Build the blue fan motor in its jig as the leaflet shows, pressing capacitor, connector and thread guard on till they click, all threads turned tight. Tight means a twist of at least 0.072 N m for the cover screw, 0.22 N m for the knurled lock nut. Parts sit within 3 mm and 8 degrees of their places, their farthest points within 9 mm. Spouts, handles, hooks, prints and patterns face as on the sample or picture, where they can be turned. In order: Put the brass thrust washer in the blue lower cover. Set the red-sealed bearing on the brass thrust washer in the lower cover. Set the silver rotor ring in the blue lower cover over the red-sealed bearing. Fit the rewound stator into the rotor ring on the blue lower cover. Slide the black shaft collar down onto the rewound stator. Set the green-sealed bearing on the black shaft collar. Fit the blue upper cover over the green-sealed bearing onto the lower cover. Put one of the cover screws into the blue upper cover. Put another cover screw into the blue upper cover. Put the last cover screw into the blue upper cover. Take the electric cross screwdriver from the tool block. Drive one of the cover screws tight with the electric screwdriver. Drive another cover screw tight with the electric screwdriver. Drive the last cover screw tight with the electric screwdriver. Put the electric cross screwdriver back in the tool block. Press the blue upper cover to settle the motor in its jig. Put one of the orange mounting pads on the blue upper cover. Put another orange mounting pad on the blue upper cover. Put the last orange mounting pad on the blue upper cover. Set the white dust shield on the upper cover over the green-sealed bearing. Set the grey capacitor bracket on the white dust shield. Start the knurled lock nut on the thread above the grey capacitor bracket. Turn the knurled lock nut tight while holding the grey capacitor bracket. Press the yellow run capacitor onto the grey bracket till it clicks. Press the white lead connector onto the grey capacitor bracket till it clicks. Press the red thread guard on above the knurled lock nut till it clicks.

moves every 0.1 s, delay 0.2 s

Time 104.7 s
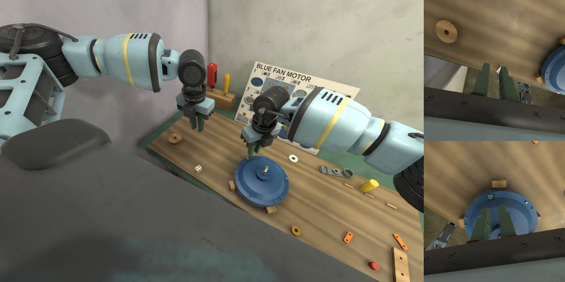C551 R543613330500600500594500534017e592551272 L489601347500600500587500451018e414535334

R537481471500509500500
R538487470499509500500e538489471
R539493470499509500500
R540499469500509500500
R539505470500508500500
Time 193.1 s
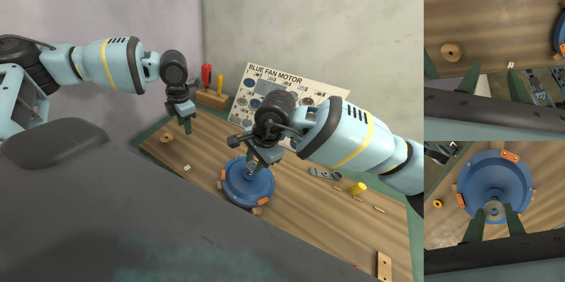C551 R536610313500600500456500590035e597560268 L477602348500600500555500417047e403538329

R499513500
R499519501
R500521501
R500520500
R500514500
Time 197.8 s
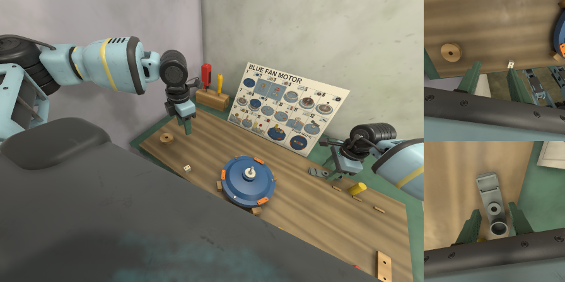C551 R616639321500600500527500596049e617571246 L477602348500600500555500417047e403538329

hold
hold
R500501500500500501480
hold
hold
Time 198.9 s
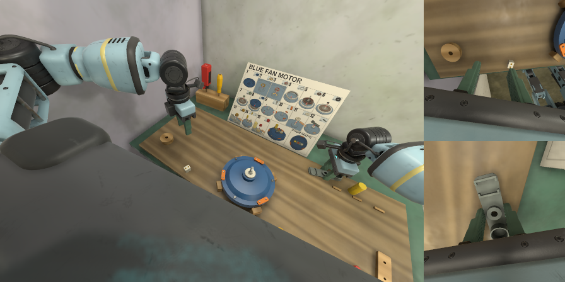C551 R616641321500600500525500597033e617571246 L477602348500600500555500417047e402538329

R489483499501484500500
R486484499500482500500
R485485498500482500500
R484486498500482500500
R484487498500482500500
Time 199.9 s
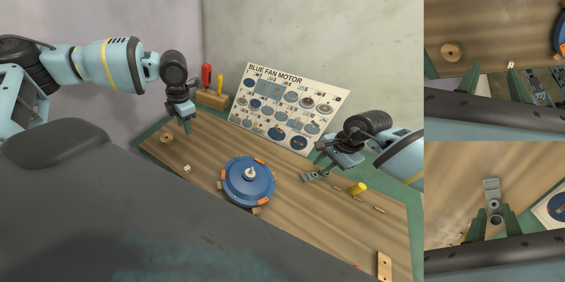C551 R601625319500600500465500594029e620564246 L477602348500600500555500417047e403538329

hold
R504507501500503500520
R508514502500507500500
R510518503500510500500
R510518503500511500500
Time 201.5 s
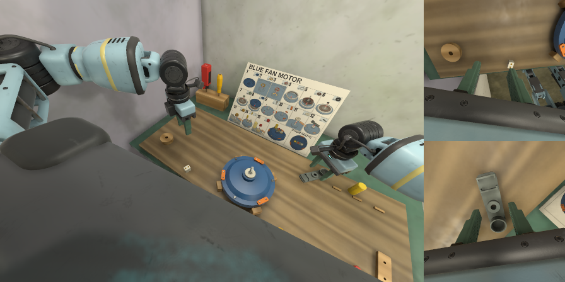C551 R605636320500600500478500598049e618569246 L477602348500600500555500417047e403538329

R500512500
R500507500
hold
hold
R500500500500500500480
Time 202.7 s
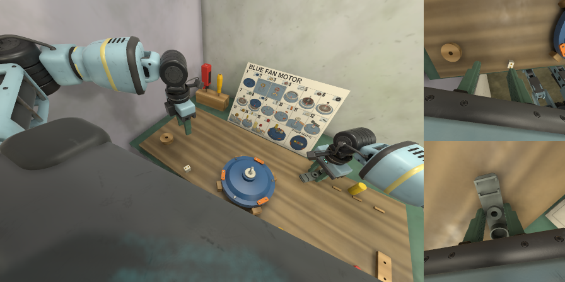C551 R605642320500600500477500597033e617571246 L477602348500600500555500417047e403538329

R492479500500487500500
R488481498500484500500
R485482498500482500500
R484483498500481500500
R482485498500481500500
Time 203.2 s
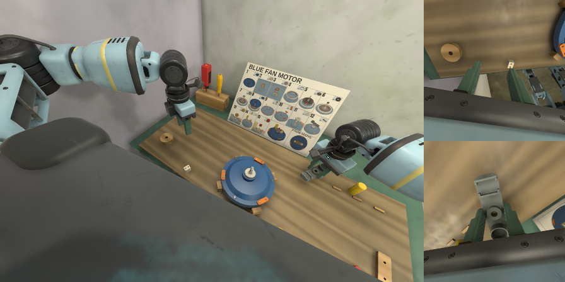C551 R601633319500600500457500590033e619567246 L477602348500600500555500417047e402538329

R482485498500481500500
R481486498500482500500
R481487498500482500500
R480487498499481501500
R480488498499481501500
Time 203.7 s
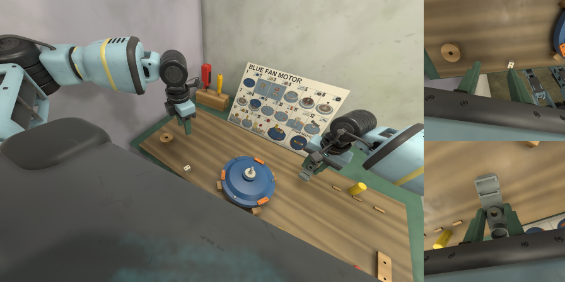C551 R591624318500600500428500569033e619564248 L477602348500600500555500417047e402538329

R480488498500482500500
R480488498500482500500
R480489498500482500500
R479489498500481501500
R479489498500481501500
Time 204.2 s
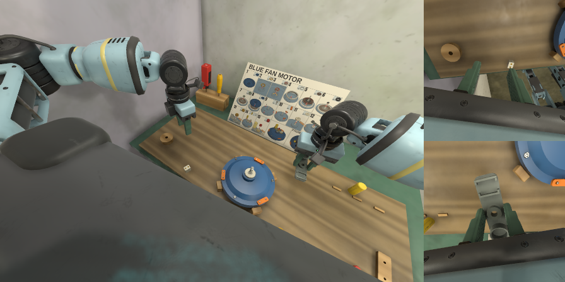C551 R580618318500600500408500539033e617561251 L477602348500600500555500417047e403538329

R479489498500482500500
R479490498500482500500
R478491498500481500500
R478491498500481500500
R479491497500482500500
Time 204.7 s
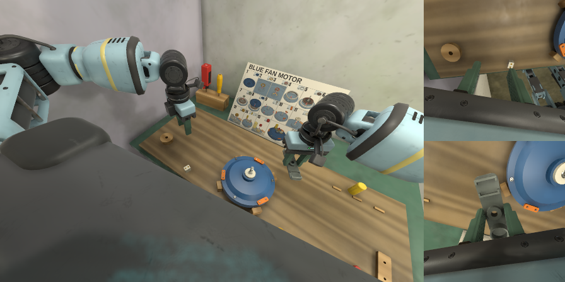C551 R568612316500600500400500504033e613558255 L477602348500600500555500417047e403538329

R478491497500482501500e492492508
R478491498500482501500
R478492498500482500500
R478493498500481500500
R478493498500481500500
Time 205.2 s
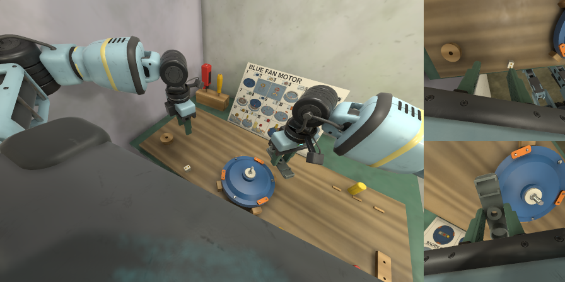C551 R554607315500600500406500466033e607554261 L477602349500600500555500417047e403538330

R478494497500482500500
R477495497500482501500
R477496498500482501500
R477500498500481500500
R479504498500482500500
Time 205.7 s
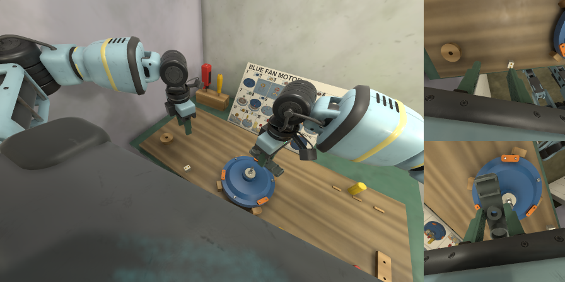C551 R542604314500600500424499435033e601553267 L477602349500600500555500417047e403538330

R487510498500488500500
R495514499500493500500
R499510500
hold
R500500500
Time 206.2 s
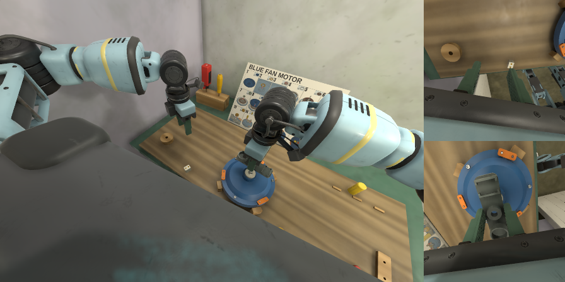C551 R536608314500600499439500421033e597555269 L477602349500600500555500417047e403538330

hold
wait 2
R500502499501500500500
R499504498501499499500
R499506498
R500507499
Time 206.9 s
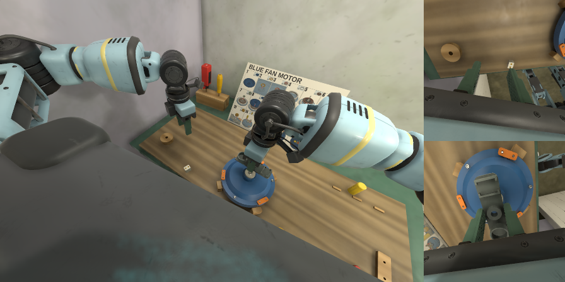C551 R536609313501600500440501420033e597555269 L477602349500600500555500417047e403538330

R500507500
R500505500
R500503500
hold
hold
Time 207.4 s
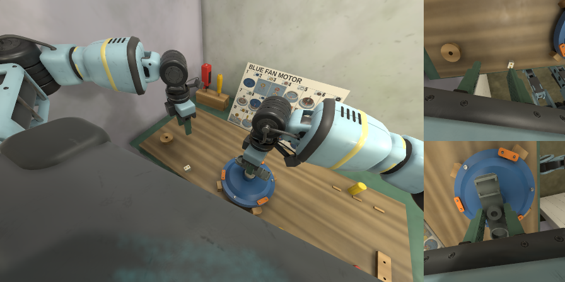C551 R535612313501600500440501420033e597557269 L477602349500600500555500417047e403538329

hold
R500506500
R500512500
R500514500
R500513501
R500510500
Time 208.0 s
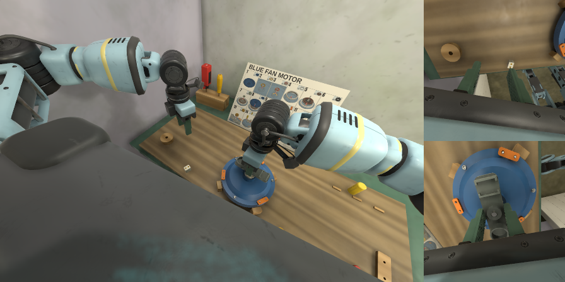C551 R535615313501600500440501420033e597558269 L477602349500600500555500417047e403538330

R500507500
R500503500
hold
hold
R500500500500500500510 L500500500500517500500
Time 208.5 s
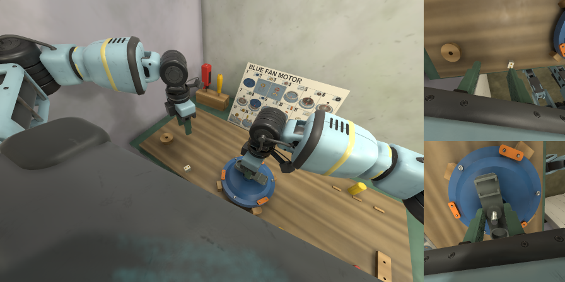C551 R535620313501600500440501420033e596561268 L477602349500600500555500417047e403538330

R500498500500500500509 L500500500500534500500
R500488500 L500500500500540500500
R500477499 L500500500500540500500
R502468496500498500500 L500500500499541500500e500498500
R505467491500494500500 L500500500499540500500
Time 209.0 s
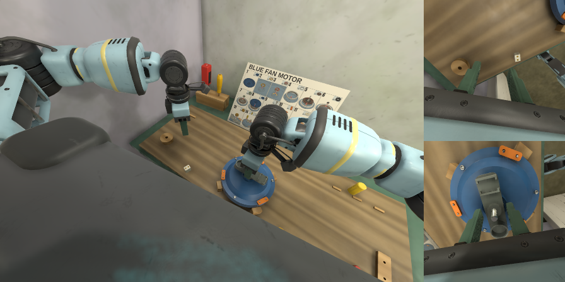C551 R535615313501600500440501420042e597558269 L477602349500600500502500400047e403539330

R510481480500489500500 L500500500500541499500
R516500470499485500500 L500500500500538499500
R518511466499482500500 L500500500500523500500
R517515467500482500500
R516518468500482500500 L500500500500501500500
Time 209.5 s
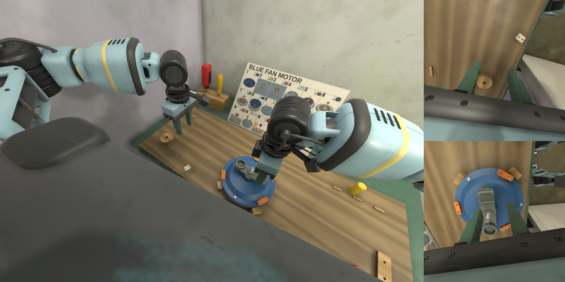C551 R542608301501600501459501409042e607555262 L477602349500600500440500420047e402540330

R516519469499482501500 L500500500
R516521469499483501500
R516523470500483500500
R515524472500483500500
R514526473499482500500
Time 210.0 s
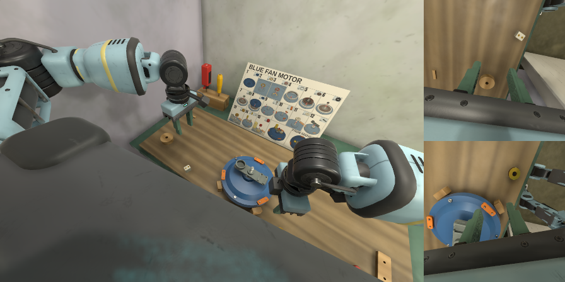C551 R550619283500600501492501400042e618560249 L477602349500600499439500421047e402540330

R512528477499483500500
R509528482500485500500
R505524489500490500500e503508492
R502518496500495500500e500505499
R500510500e499503500 Le501497500
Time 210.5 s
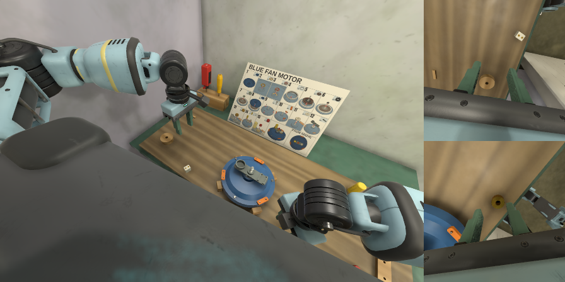C551 R555634272500600500521500402042e623566240 L477602349500600500439500421047e402540330

Re499502500
hold
hold
hold
hold
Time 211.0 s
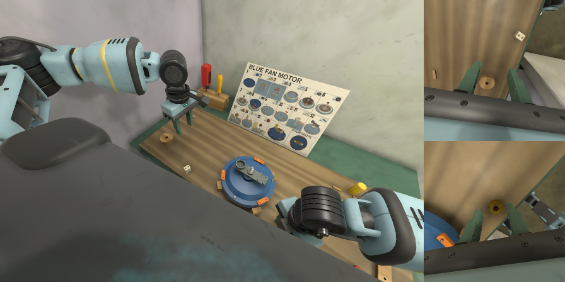C551 R555636271500600500522500403042e623567240 L477602348500600500439500421047e402539329

R500507499
R500513498500500500480
R500510499
hold
R500501500
hold
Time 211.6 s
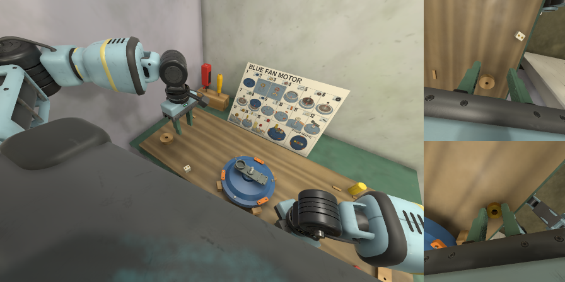C551 R555640271500600500522500403026e623569239 L477602348500600500439500421047e402539329

hold
R499492501500498500500
R498483503500496500500
R495473510500492500500
R492467517499487500500
R488466524499484500500
R486469528500483500500
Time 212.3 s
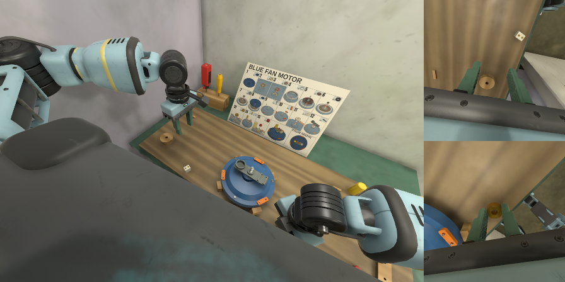C551 R554631274500600500532500405025e621563244 L477602348500600500439500421047e402539329

R484470531500483500500
R483471533500483500500
R483474534500483500500
R483475535500483501500
R482478536500483501500
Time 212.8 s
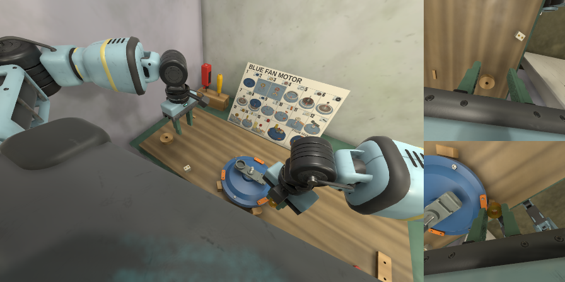C551 R546614291500600499560499420025e612553258 L477602348500600500439500421047e402539329

R482480536501483500500
R483486534501485500500
R485493530500487500500
R491504518500492500500
R497511507501496500500
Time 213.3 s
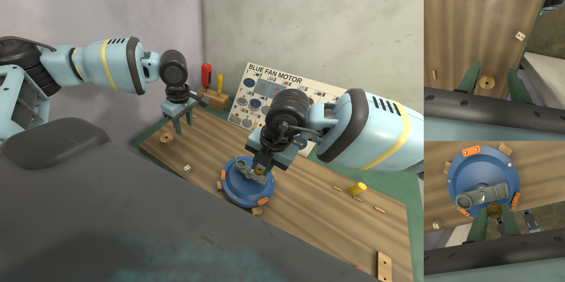C551 R537604310500600499582500442025e598548269 L477602348500600500439500421047e402539329

R501509501
hold
R500500500
hold
hold
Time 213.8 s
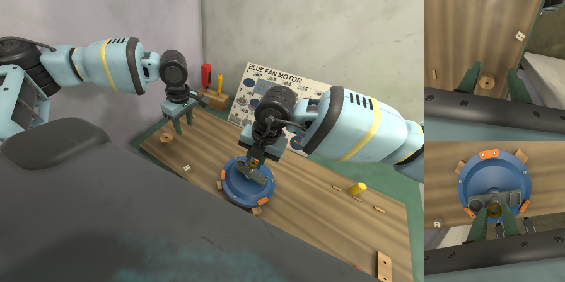C551 R535607314500600500585500447025e597550269 L477602348500600500439500421047e402539329

hold
R501502498
R502504497
R501506498
R500506500
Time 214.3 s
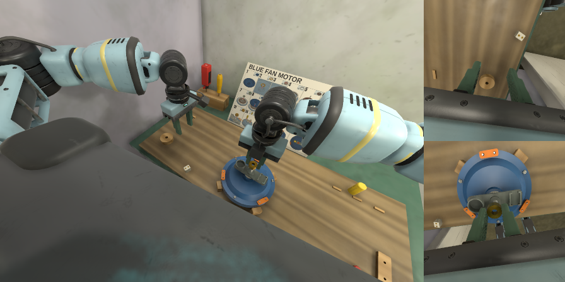C551 R536607313500600500585500447025e597550269 L477602348500600500439500421047e402539329

R500507500
R500507500
R500507500
R500507500
R500506500
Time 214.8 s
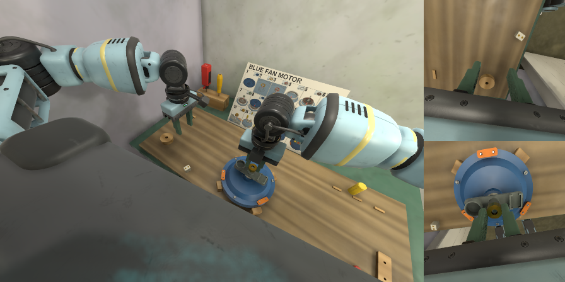C551 R536611313500600500585500447025e597552269 L477602348500600500439500421047e402539329

R500505500
R500503500
hold
hold
R500502500500523500500e500498500 L510501495496500495507
R500501500500546500500 L520501490493500490500
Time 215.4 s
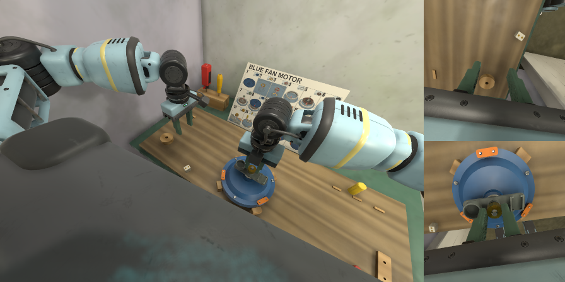C551 R536613313500600500585500447026e597553269 L477602349500600500439500421047e402539330

R500501500500553500500 L523501489491499488500
R500501500500554499500 L524501489490499486500
R500501500500554499500 L524501488489500486500
R500501500500555500500 L525501487489500486500
R500501501500554500500 L525501488490500486500
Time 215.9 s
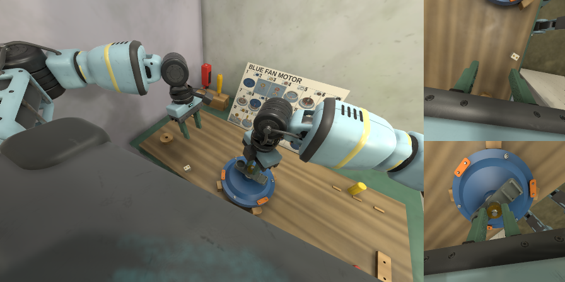C551 R536613313500600500527500404026e597553269 L486603344517598487440500420054e403542330

R500501501500554499500 L524500488490500485500e499508500
R500501501500554499500 L523501488490499485500e501508500
R500501501501554499500 L522503488489499486500
R500501502501555499500 L522505488489500486500
R500501502500555499500 L521507488490500486500
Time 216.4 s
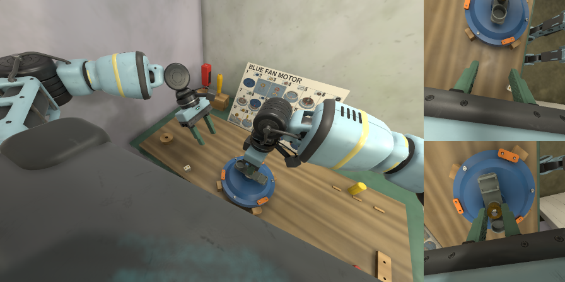C551 R536614313500600499425499434026e597556269 L501603336545583466440500420054e404548331

R500501502500554499500 L520508488490500486500
R501501502501553499500 L519510488489500486500
R501501502501554499500 L517512489489499486500
R501501502500555499500 L516513490490499486500
R501501501500555499500 L517515488493499490500e507520500
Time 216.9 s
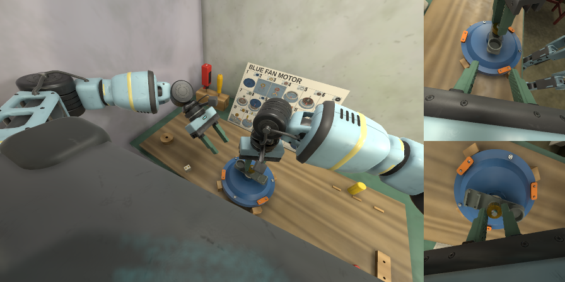C551 R536614313500600500402500519026e597558269 L511607330562563453440499420054e406557331

R501501501500554499500 L518518487496500494500e512515503
R502501501500554499500 L518517487
R502501501500554499500 L518514487
R502501501500554499500 L516511489
R502500501500551499500 L513508491
